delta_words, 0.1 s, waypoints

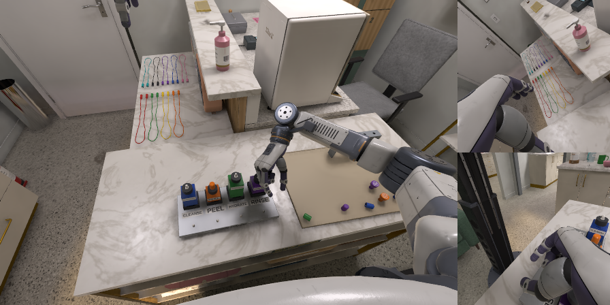R 142 536 295, 25 76 -60, -88 -7 -46, 18, tips 15 24 125, 15 70 126, 7 44 74, -10 40 66, -21 39 60. L -195 128 465, 0 100 0, 20 0 -98, 96, tips 15 12 123, 21 -106 124, 4 -106 125, -13 -107 122, -28 -104 102. Base. Camera 687, 0 77 63, 100 0 0

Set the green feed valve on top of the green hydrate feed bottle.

R right 22 down 6 near 5 tipaway 2 ccw 5 tipleft 1 close 1t500499500i500500500m500500500r500500500l500500500 L right 1 B500499500
